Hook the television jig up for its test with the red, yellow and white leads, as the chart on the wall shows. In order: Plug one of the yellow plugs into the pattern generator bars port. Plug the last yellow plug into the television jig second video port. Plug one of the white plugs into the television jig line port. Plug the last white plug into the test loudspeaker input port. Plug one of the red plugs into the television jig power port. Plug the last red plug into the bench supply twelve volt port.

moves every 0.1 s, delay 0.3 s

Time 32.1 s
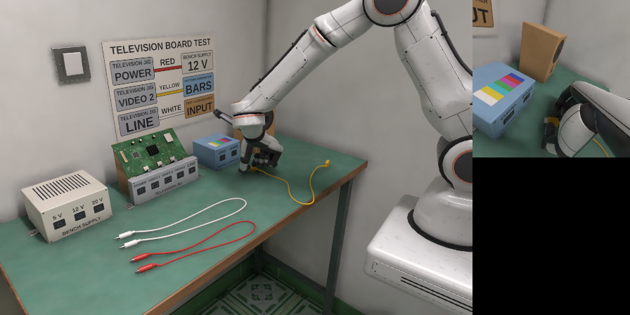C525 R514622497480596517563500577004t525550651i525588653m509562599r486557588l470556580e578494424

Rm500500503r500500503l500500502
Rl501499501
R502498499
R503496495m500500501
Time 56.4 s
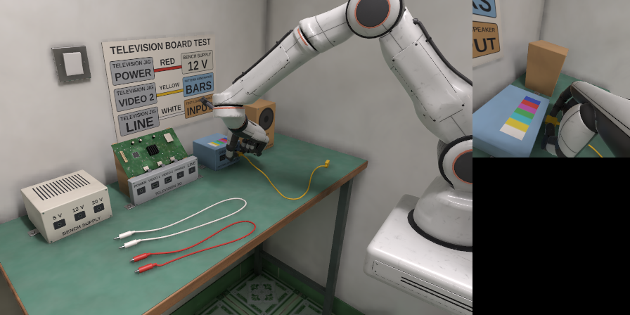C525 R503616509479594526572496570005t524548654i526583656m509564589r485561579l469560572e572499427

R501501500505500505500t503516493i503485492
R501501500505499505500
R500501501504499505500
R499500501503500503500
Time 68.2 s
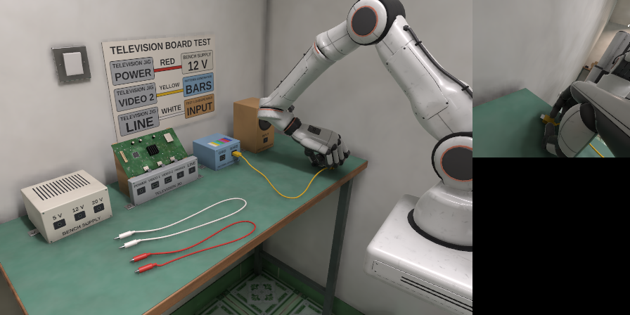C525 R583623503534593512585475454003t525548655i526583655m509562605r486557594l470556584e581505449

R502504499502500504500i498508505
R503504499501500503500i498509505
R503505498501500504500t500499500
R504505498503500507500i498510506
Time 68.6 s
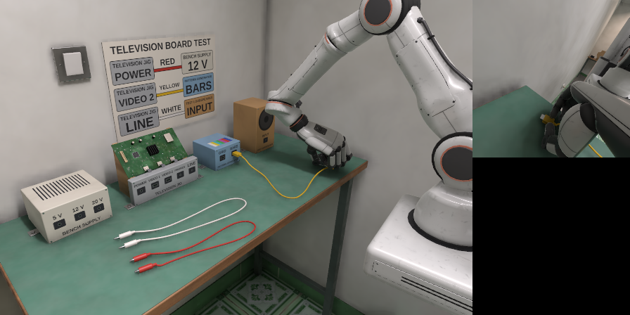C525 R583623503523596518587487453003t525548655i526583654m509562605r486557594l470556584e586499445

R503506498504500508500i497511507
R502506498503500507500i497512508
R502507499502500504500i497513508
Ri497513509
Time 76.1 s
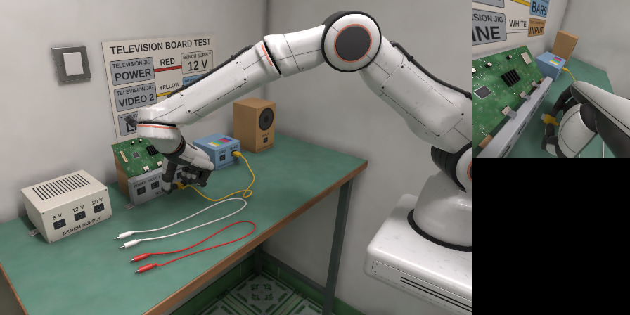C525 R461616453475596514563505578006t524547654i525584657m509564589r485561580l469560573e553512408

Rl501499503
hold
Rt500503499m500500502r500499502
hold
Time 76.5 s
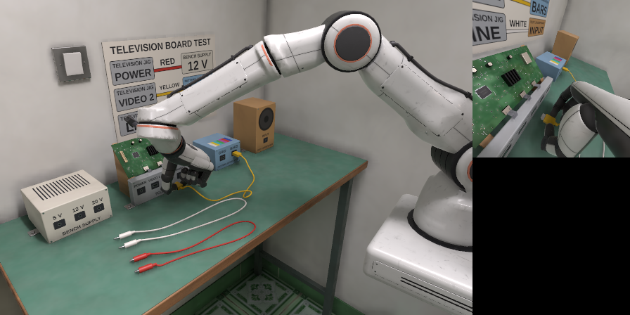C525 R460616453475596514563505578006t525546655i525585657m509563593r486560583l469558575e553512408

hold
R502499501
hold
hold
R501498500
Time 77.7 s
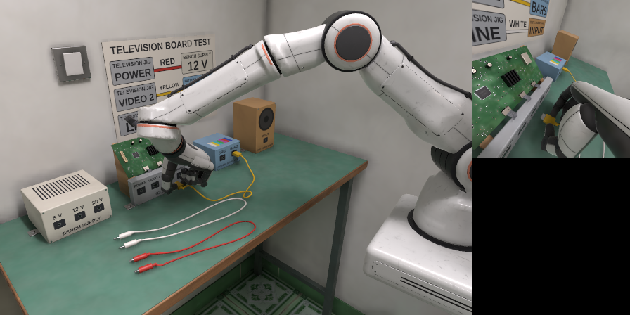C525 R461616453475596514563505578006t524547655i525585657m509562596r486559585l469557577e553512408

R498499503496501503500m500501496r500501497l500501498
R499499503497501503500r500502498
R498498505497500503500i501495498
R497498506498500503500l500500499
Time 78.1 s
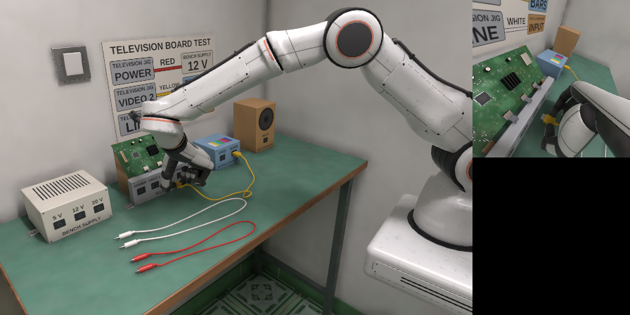C525 R459616454470595510563512577005t525547654i525584657m509563592r486559582l469558574e555510409

R495498506
R495499506
R496499506
R497499505
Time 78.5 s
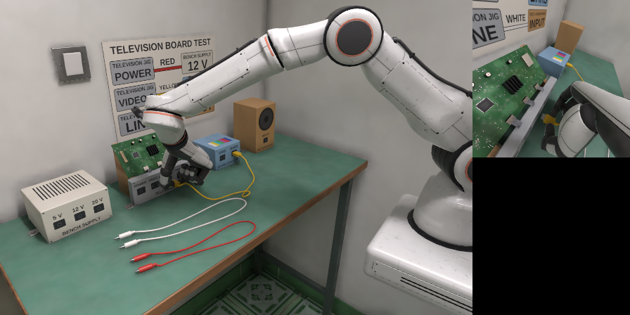C525 R457616456467594506563518575006t525547655i525584657m509564589r486561580l469559573e555510411

Rt502506497i501494497r499500499
Rt502507497i501493497
Rt502507497i502492496
Rt501506498
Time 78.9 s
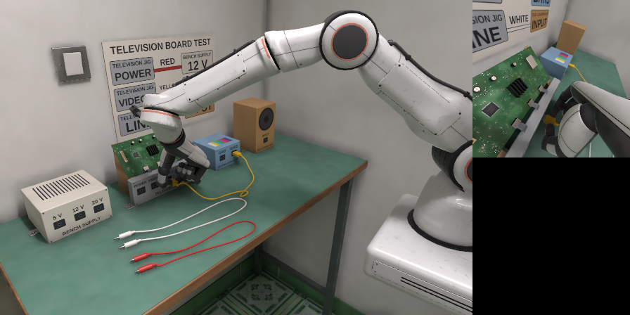C525 R455616458466594506563518575005t524548654i525584657m509564589r486561580l468559572e554512412

Rt501503499i501495497m500499502r500499502l501500502
Rm500499504r500499503l502499503
R499498501499500500500m500499504r500499504l502499504
R499498501499501499500m500499504r500499503l501499503
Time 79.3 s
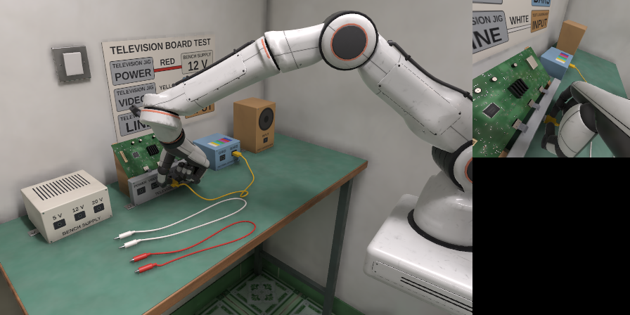C525 R455616458466594506563518575004t525549653i526584657m509564589r485561579l468559572e554512412

R499497500499502499500t500503500r500499502
R499497500499502499500i501494497m500500502r500499502l501499502
R499497501
hold
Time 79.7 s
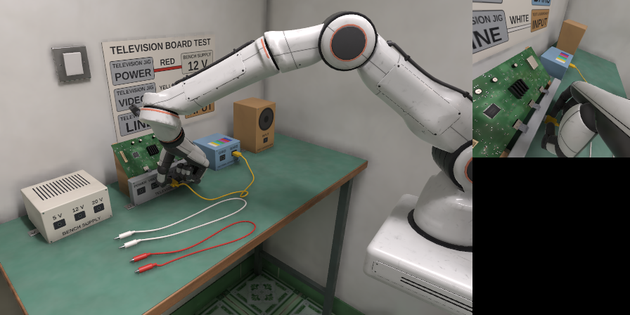C525 R455616458466594505564519575003t525549653i525584657m509563593r485560583l469558575e553512412

R499497501500500500500
hold
hold
hold
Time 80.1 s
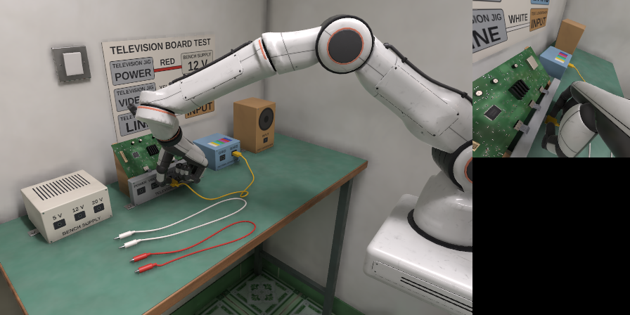C525 R455616458468595505566519573003t524549653i525585657m509562596r485559586l470557578e553514413

R504498497500500500500t501502500
R508499493r500500499l500501499
R513503488498500502500t501504499i501494498m500500499r500500498
R516507487497501503500t501503498i501496499m500501497r500501496l500501497
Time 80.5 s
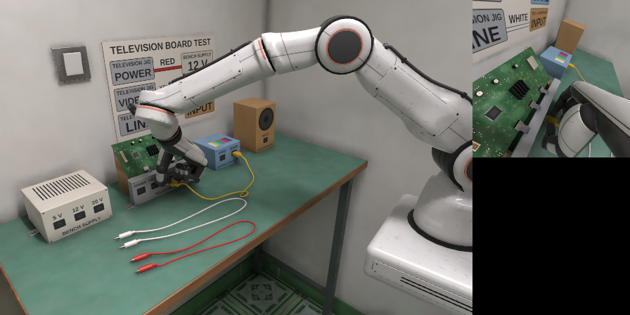C525 R455615458468595505566519573003t524550653i525585657m509563596r485559586l470557578e552514413

R514510490496501503500i500498499r500501497
R510514492495500503500t500503498i500497499
R506514496t500504498
R504510499499500501500m500500499r500501499l501501499
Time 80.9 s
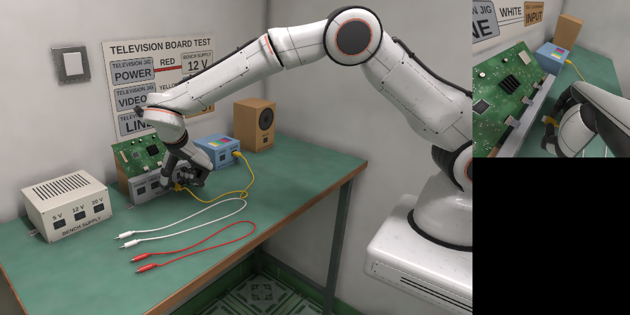C525 R459617454466594503566522572003t525548655i526582656m509563594r486559584l469558576e556509411

R502505500i500498499m500500498
Rt500502499i500499500m500499500r500500501l501500501
R501499500499500500500t500503499m500499502r500499502l501499502
Rm500499504r500499503l501499503
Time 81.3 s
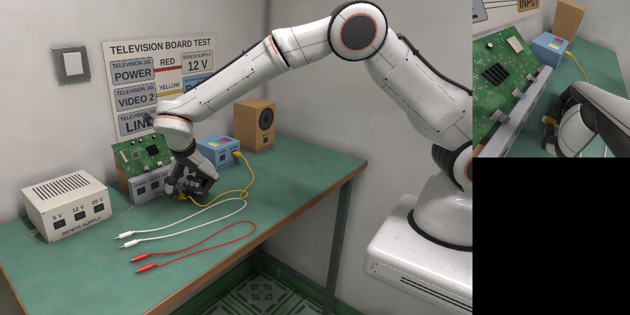C525 R461623452463593499565527571004t525548655i526582656m509563593r486560582l469558574e557508412

Rr500499502
Rt500502499
R501501500503500498500t500501500i500499500m500500499r500500499l500500499
R501501499506500495500t500499500i500501500m500500498
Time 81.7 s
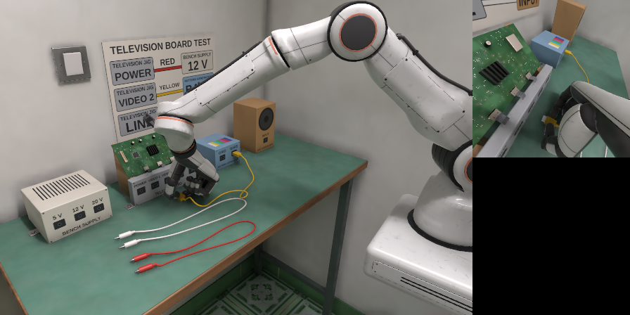C525 R461623452463593498565527571003t525548655i526582656m509562594r486559584l470558576e557508412

R499501498508500493500t500498500
R499502497509500492500t500498500i500502500
R500503497510500491500t500497500i500503500
R501502497509500492500t500496500i500503500
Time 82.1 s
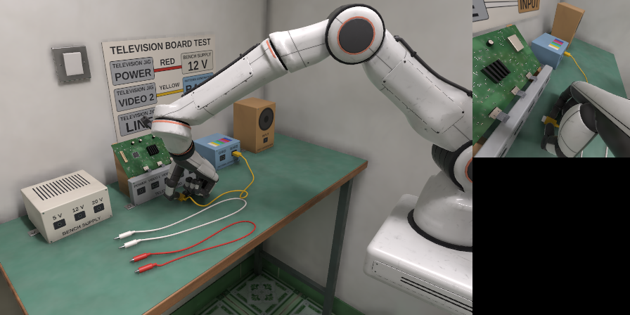C525 R461624452466594502566522572004t525547655i526583656m510562594r486559584l469558576e556510411

R501501498507501494500i500503500
R501500499505500496500i499502500
R501501500503500498500
hold
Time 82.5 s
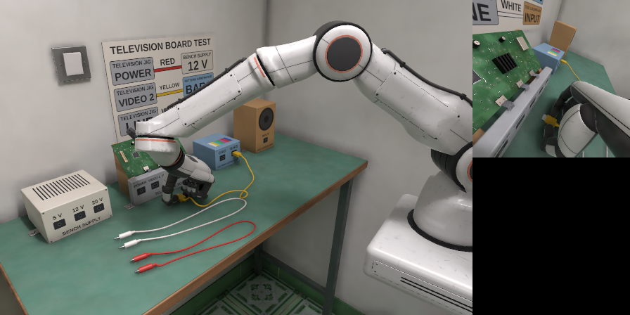C525 R462625451478596515567504574009t525544655i526586656m510562593r486559584l469558576e550517407

R502501500i500499500
hold
hold
R500494498500499500500
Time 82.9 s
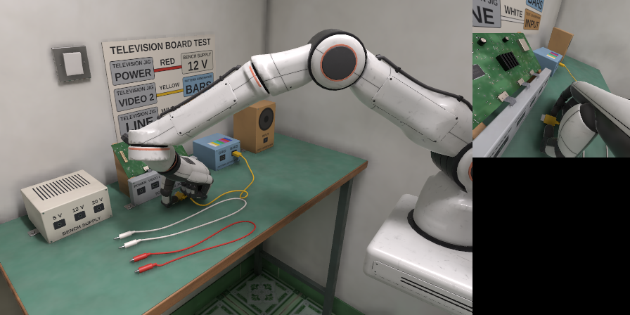C525 R462625451482596519568498574011t525543654i525588656m510562593r486559584l469558576e548520406

R499487494500498500500t499499502
R500481488500496501500t499501501i500501500m500500503r500499502l500499502
R503480484499494501500t500502500m500500507r500500504l501498504
R504483483499494501500t500502499m499500509r500500505l501497504
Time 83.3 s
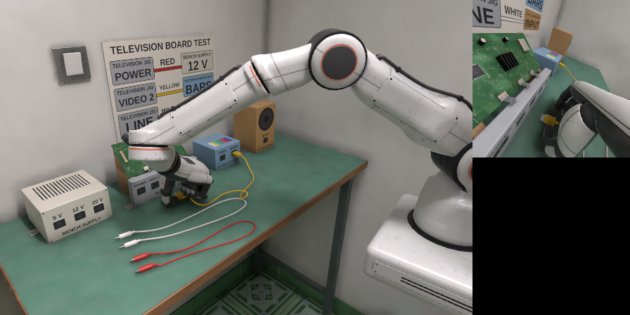C525 R462625451482596519568498574010t525543654i525587656m510562593r486559584l469558576e548519406

R504489486499494501500i500501500m499500508r499501505l501498504
R503495492m500499504r500500503l500500502
Rt500501500m500500503r500500503l501500502
Rl501500502
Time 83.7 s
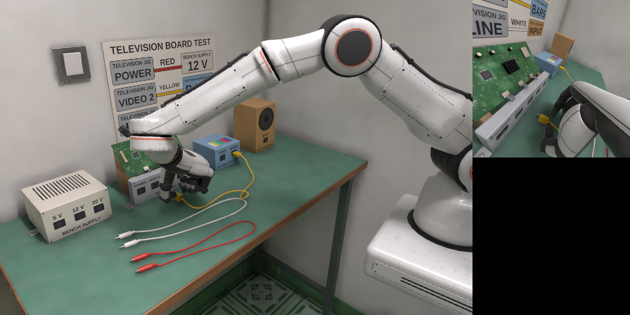C525 R462617445479596517562500579010t525544655i525588656m509562600r486559588l470555579e553512403

Rr500499502
R502499500l500501502
Rr500499501
Rr500499501
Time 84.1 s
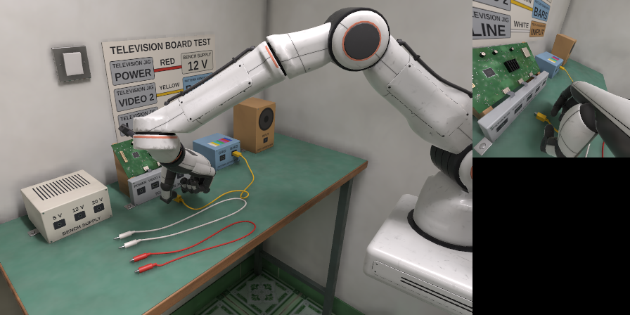C525 R463616443478596516559500581009t525545655i525589656m509561605r486559592l470554583e554510402

hold
R501499501t499503500i500497500
R502501508t500501499i500499499
R504503515t500503499i500497499m500500497r500500497l500501497
R506504521500501500500t500499500i499500500m500500501r500500501l501500500
R506504524t500501500i500498500m500501500r499500500l501500500
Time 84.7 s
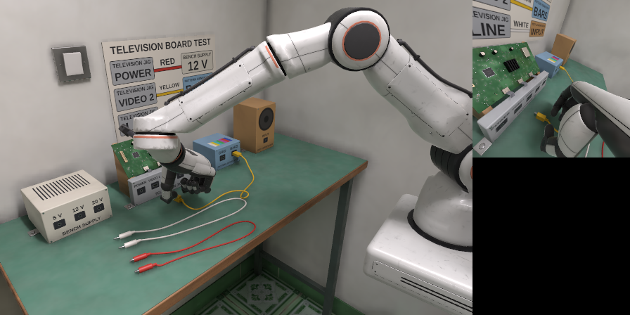C525 R463616443478596516559500581009t525545655i525588657m509562605r486557593l470555585e554510402

R505503522500501500500t500503499i500497499m500500496r500501497l500500497
R504503518t500499500i500500501m500500501r500500501l500500501
R503505509t500501500i500498500m500500501r500500501l500500501
R502508502t500500501i500500501m500500504r500499503
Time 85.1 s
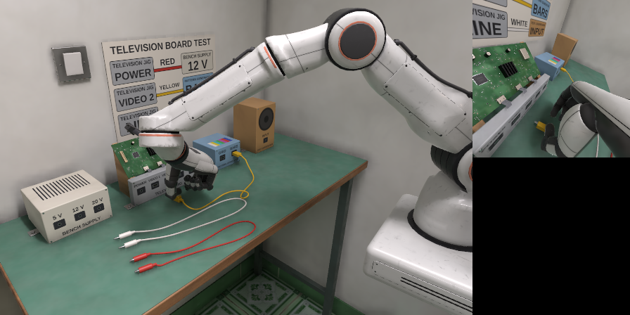C525 R464618451479596516560500580007t524547654i525587656m509562605r486557593l470555584e554511406

R499505497t500501500i500498499m500500501r499500500
R497501495t500503499i501496498m500500496r500500496l501501497
R496500494t500502500m500500495l501501496
R496499493500500500500m500500495r500500496
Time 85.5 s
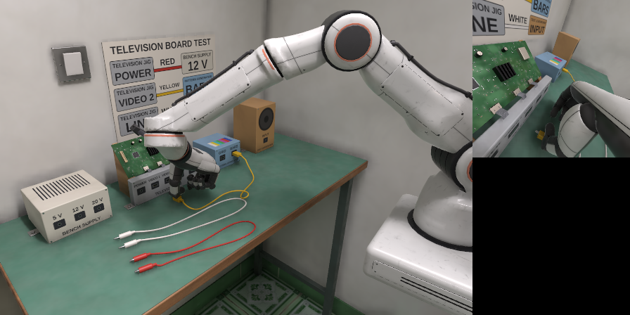C525 R465621456479596516560500580004t525549654i525585657m509562604r486557593l470556584e553512408

R496499493499500501500t499496503i499502502m500500503r500500503l500500502
R496500493497500502500t499494503i499503502m500500503r500500503
R496503493494500504500t499493504r500500503
R497506493493500505500t499493504m499501503r500500502l500499502
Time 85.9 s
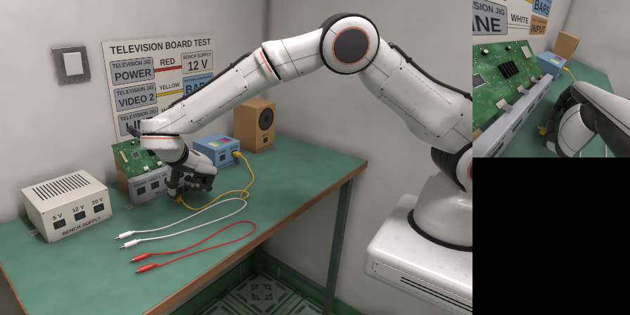C525 R463621454479596516560500580000t525553652i526582655m509561600r486557590l470557581e552513407

R497505494493500506500
R497502494493500506500
R498503495494500505500m500500501l501500500
R497503495495499503500
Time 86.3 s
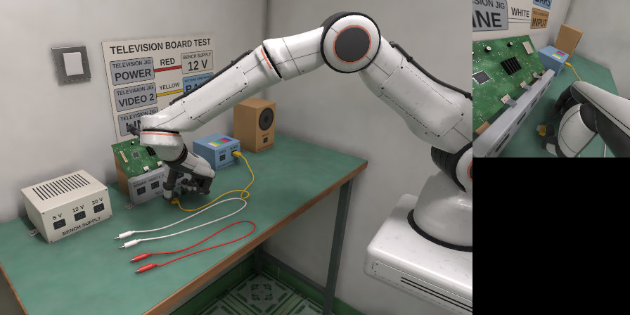C525 R461622450474596509560509579004t524548655i525585657m509561603r486557593l469556584e553512408

R497503495496499502500
R498503495498500501500
R499503496501500500500
R499503496503500498500t499494503i500501500
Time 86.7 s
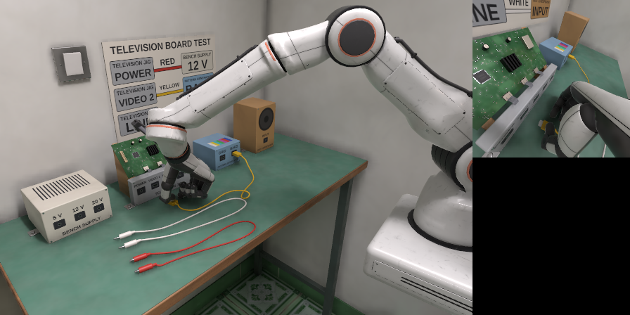C525 R458623447467594501559520578003t525549654i525585657m509562605r486557594l470556585e555510409

R499504496505500495500t498494503
R499505497506500494500t498492504i500503500
R499506497507500494500t498491504
R500508497508500494500t498492504
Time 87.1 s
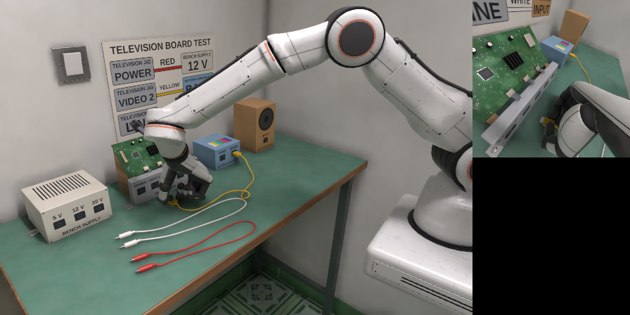C525 R457623446467594501559520578003t525549654i525585657m509562605r486557594l470556585e554510408

R500505499507500495500t500499500
R501502499505500497500t500502499
Rt501503499
R502502501
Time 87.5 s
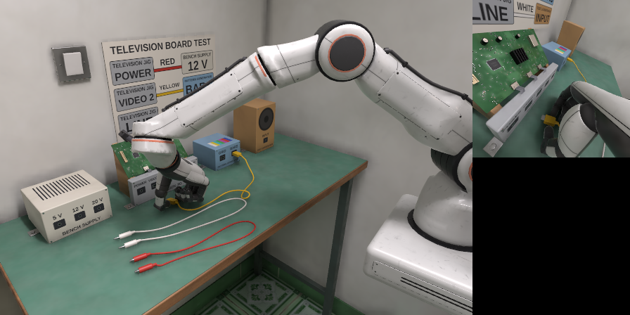C525 R457624445474596509560509579012t523542657i525588657m509562606r486557594l470556585e550516405

Rt500503500i499500500
hold
Rt500502500
Rt500502500
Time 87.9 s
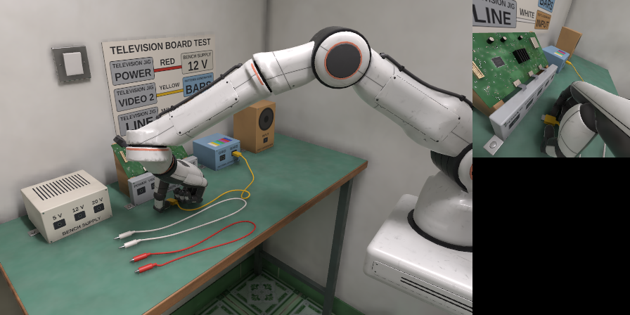C525 R457625445477596514560502580010t524544655i525588656m509562606r486557594l470556585e548518404

Rt500502500i500498500
Rt500504500i500496500
Rt500504500
Rt500499500i500499500
Rt500500499i500499499m500500499r500500499l500500499
Rt500502499i500497499m500500496r500500496l500500496
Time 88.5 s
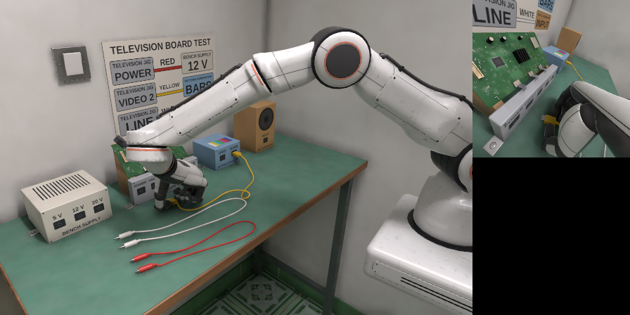C525 R457625445477596514560502580006t524547654i525587656m509562605r486557594l470556585e548519404

Rm500500495l501500496
Rm500500495r500500496l501501496
Rt500503499m500500495r500500496l501501496
hold
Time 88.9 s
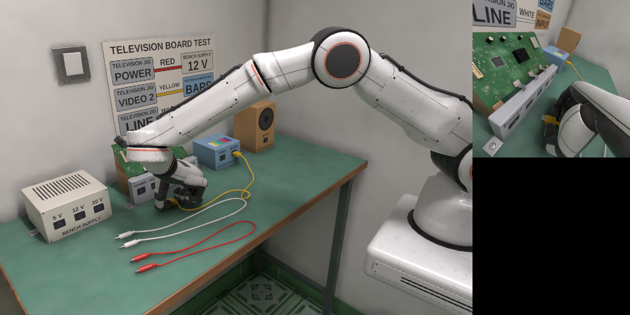C525 R457625445477596515560502580005t525547654i525585656m509562603r486557591l470556582e548519404

Rm500500496r500501496l500501497
Rt500504499i500497499m500500496r500501496l500501497
R501498500i500496499m500500496r500501496l500501497
R501496500m500501496r499501496l500501497
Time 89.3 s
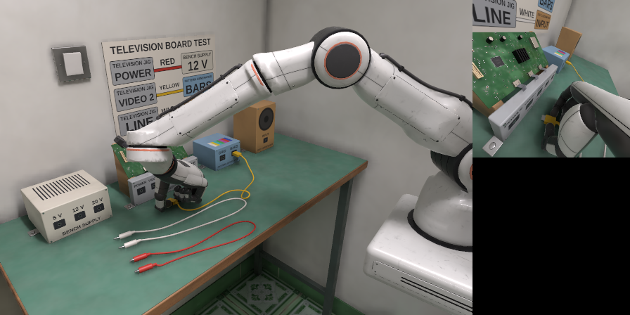C525 R457625445477596515560502580005t525547654i525585656m509562597r486557587l470557578e548519404

R502491501500501500500m500501497
R502487503t500502499i500498499m500502498r499502498l500501499
R503485508500503500500t500501500m500500501r500502501l501500501
R504485512500506499500m500500503r500501502l501499502
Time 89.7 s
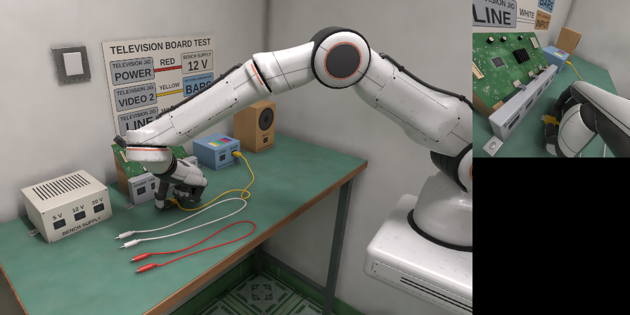C525 R457624445478596515560502580005t524548654i525585656m509562592r486558582l469558574e548518404

R505488514501508499500m500499504r500500503l501499503
R505491514501508499500t500503499
R504494513501506499500m500500501
R504496510500504500500t500502499
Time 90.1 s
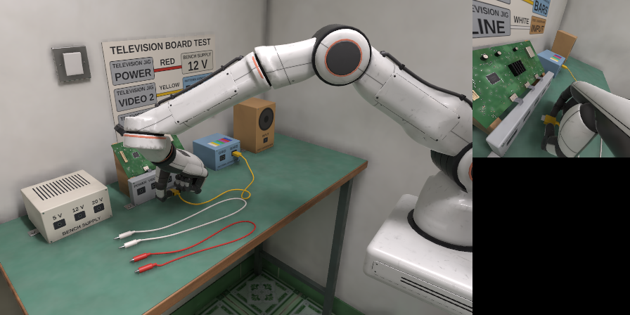C525 R458618449479596516565502576006t524547655i525585656m509563593r486559583l470558575e549518405

R503498505500503500500m500500501
Rr500500501
hold
hold
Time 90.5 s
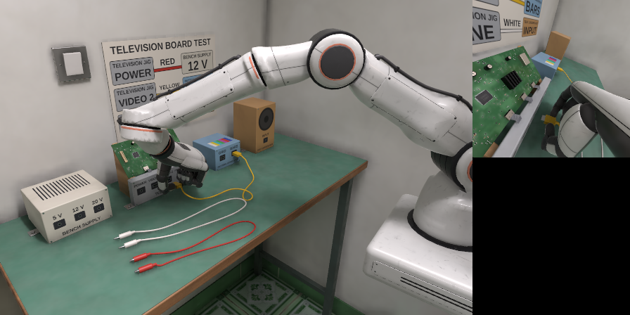C525 R459616454481597518572501570005t524547654i525585656m509562594r486559584l470558576e548520408

hold
R501499501502500500500t501504499r500500499
R500499501503501499500i501497499m500501498r500501498l500500499
R499499501503502499500m500501497r500501497l500501498
R499499501504503499500i501496499m500501497r499501497l500501498
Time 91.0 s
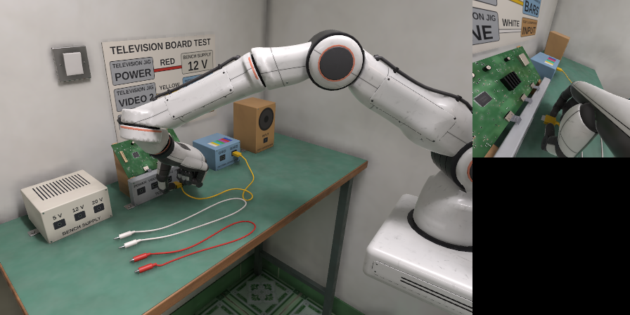C525 R459616454482597518572500569005t524547654i525585656m509562595r486559585l470558577e547520408

R499499502505503499500m500500498l500501498
R498499502504502499500t500504498m500500498r500501498
R498500503503502499500
R498499504503502499500
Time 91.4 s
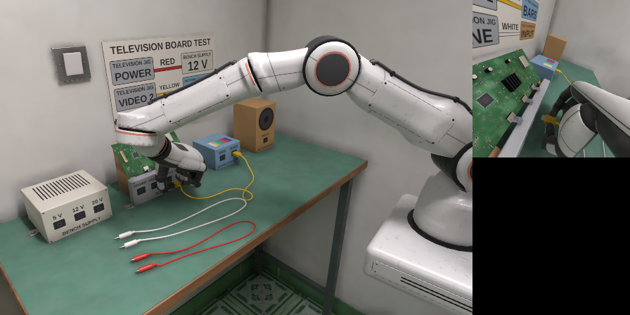C525 R459616455484596524574496567005t525548655i526585656m509563593r486560582l469559575e545523407

R497500505
R495499506
R496499506501500500500
R497498505
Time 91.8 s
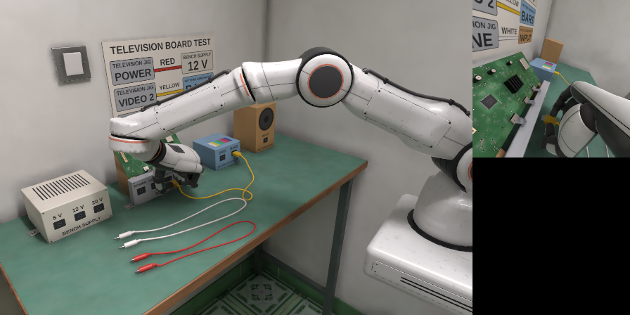C525 R458616456486595529576492565005t524548654i526585656m509563591r486561581l469559574e543529407

R498499503t501504499i500496498l501500499
Rt502505499i500495498m500501499r499500499
Rt502504499i500496498
Ri501495498
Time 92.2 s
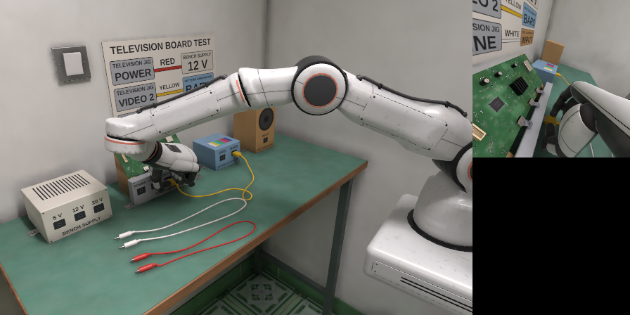C525 R455616458487594530576490564005t524548654i526585657m509563591r486561581l469559574e541532407

Rt502505498i501494497m500500499r500501499
Rt502506498i501493497
Rt503509497i502491496
R500499502500500502500t503514494i503486493m500500501
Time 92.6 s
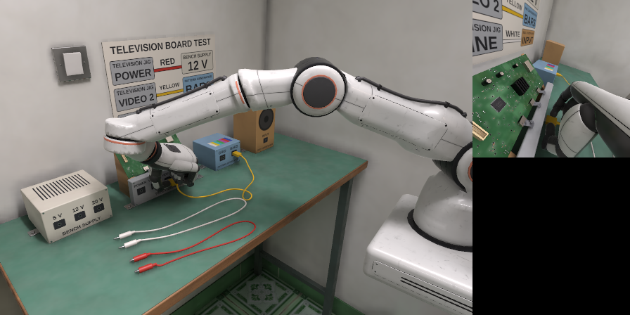C525 R455616459487594531576490564005t524548654i525585656m509564590r485560580l469559573e541533408

R499499503500501503500t503516493i503485492
R499498504501501504500i503484492
R497498504501501505500m500500499
R497498505501501504500
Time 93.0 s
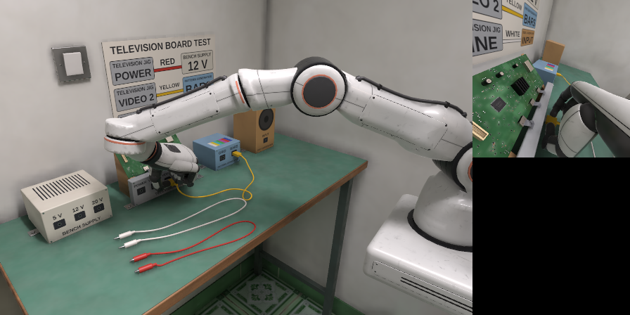C525 R455616459486594531576491564004t524549654i526584656m509564589r486561580l469559573e541532408

R496498506
R496498506
R496498506
hold
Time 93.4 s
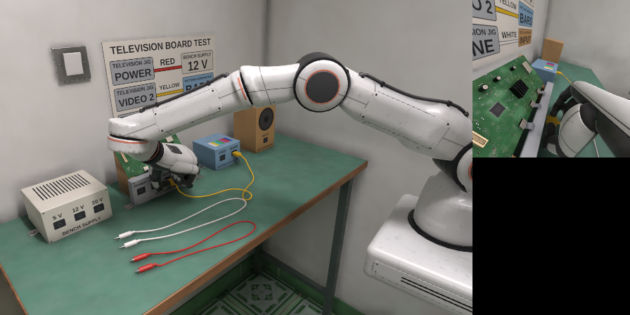C525 R454616459481593532578494562004t523549653i526584656m509564589r486561580l469559573e542530408

Rt506515494
hold
hold
R498498504500498501500
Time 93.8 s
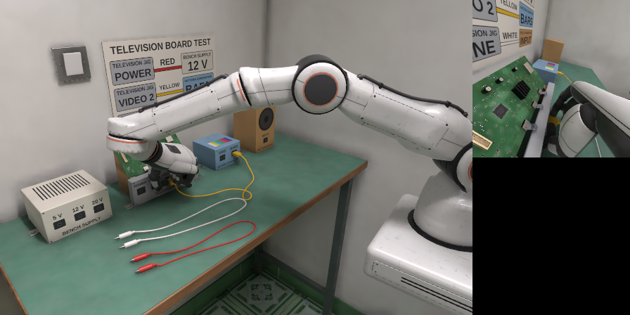C525 R453616460481593532578495562003t522550653i526584656m509564589r486561580l469559573e541532408

R498498504500496501500
R498498505500496500500
R497498505
hold
R497498505500499500500t504515493
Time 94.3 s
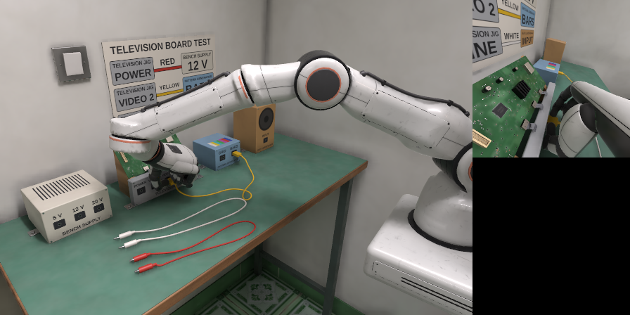C525 R453616460479592532576495564003t522550654i526584656m509564589r486561580l469559573e542530408

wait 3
R499498503
R501498502
R501498501
R502498500
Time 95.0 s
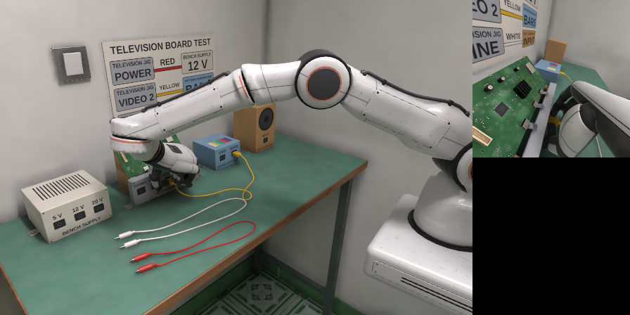C525 R453616460479592532576495565003t521550653i526584656m509564589r486561580l469559573e543529408

hold
hold
Rt503512495i501488494
Rt501504498i500496498
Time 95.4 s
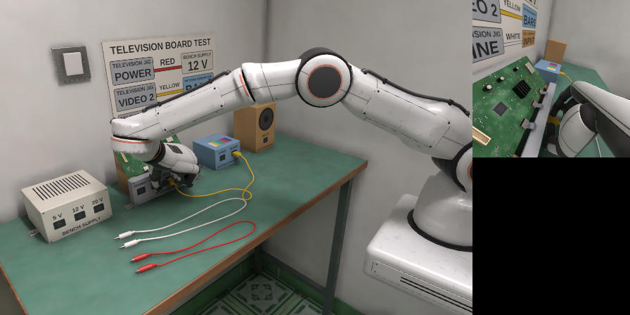C525 R453616460479592532575495565004t523549653i526584656m509564589r486561580l469559573e543528408

Rt500499500i501500500
Ri501501500
Rt500499500i500502500
Rt501498500i500502500
Rt501494501i499506500m500499503r500499502l500499502
Rt502491502i499507500m500499508r500500505l500498505
Rt501494500i498505500m500499508r500499506l500498504
